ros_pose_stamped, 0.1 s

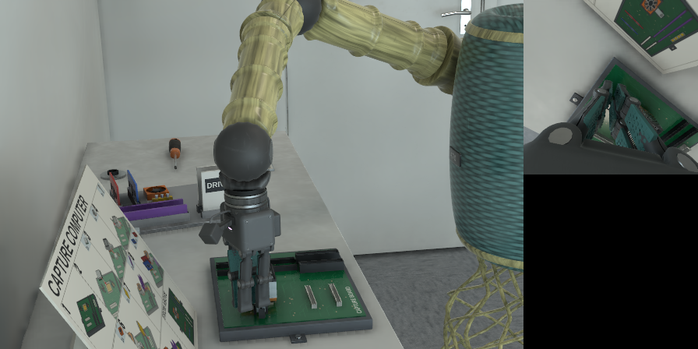R 661 390 57, -1 1 -100, 34 -94 -1, 7. Camera 766 1522 626, -11 -94 -31, -99 12 -3
pose: {position: {x: 0.6609, y: 0.3895, z: 0.0574}, orientation: {x: -0.985, y: -0.171, z: 0.003, w: 0.005}}
gripper: {position: 0.0075}

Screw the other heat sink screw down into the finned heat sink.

pose: {position: {x: 0.6619, y: 0.3846, z: 0.0552}, orientation: {x: -1.000, y: -0.006, z: 0.001, w: -0.001}}
gripper: {position: 0.0000}
